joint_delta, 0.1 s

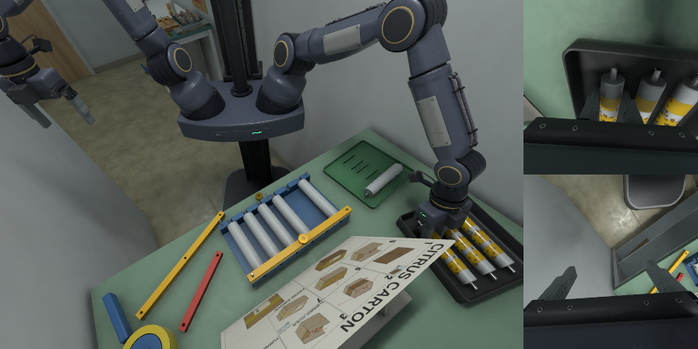R joints 15 -2 -4 101 -20 75 -15, 341 -391 1130, 0 0 -100, 0 100 0, 110. L joints 31 53 -11 71 -4 30 -16, 541 530 825, 25 8 -96, -32 95 0, 31. Torso joints 564. Base. Camera 810 135 1454, -63 -8 -78, -1 100 -9

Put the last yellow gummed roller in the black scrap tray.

L501501500498500501500513 B500500500
